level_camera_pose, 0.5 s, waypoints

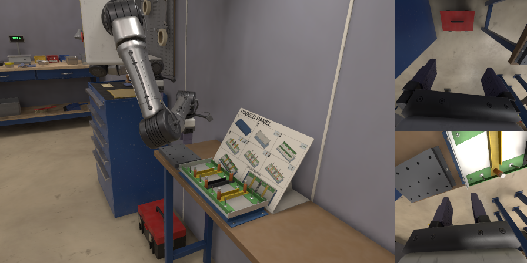R -36 466 1142, 0 100 0, 32 0 -95, 40. L -222 415 1669, 0 100 0, 31 0 -95, 94. Base. Camera 625, 1 35 94, 100 -3 0
R491616535500600500532500405040 L445604667500600500531500405094 B500500500

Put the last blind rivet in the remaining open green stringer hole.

R490616538500600500532500405060 L444604667
